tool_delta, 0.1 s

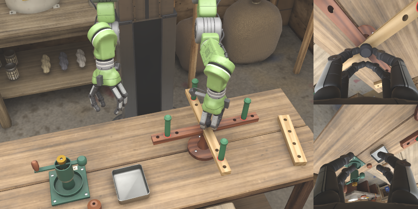R -166 1002 949, 3 94 -34, 92 -16 -35, 55, tips 19 -35 146, 18 36 147, -18 35 146, -18 -35 147. L 192 1051 917, 1 100 0, 44 -1 90, 24, tips 19 20 146, 18 -20 146, -18 -6 142, -18 6 142. Base. Camera 2003, 0 72 69, 100 0 0

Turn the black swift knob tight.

R500500500500500500499t500500500i500500500m500501500r500499500 L503490500500501559485t500483494i500524491m500509496r500492496 B500500500
